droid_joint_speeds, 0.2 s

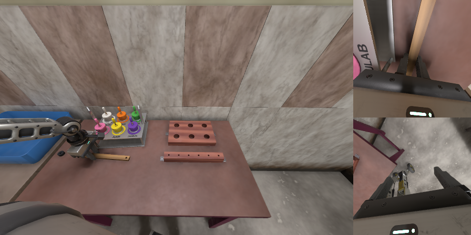R joints 105 101 -94 129 -85 101 -132, 270 -400 1053, 0 0 -100, -34 -94 0, 110. L joints 55 89 -93 99 -97 52 114, 293 492 814, 0 0 -100, -98 -21 0, 21. Torso joints 463. Base. Camera 120 23 1342, 70 21 -68, 28 -96 0

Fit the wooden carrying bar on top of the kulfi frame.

[0.00, 0.01, 0.00, 0.00, 0.00, 0.00, -0.01, 0.00, 0.10, 0.20, 0.15, 0.21, 0.04, 0.25, -0.01, 0.91, 0.000, 0.000, 0.000, 0.00]
